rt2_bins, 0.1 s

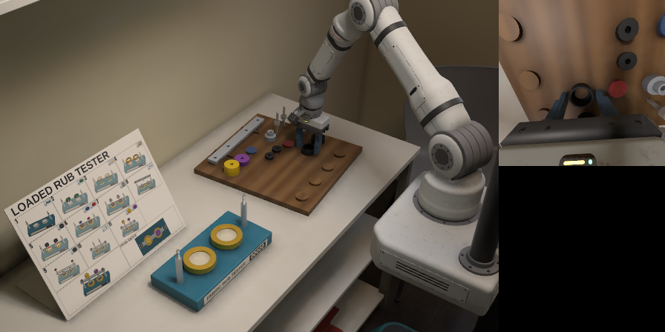R 572 -196 39, 0 0 -100, 100 0 0, 54. Base. Camera -286 1307 1203, 47 -66 -58, -81 -59 1

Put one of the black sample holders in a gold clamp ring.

0 128 128 128 128 128 128 172 128 128 128
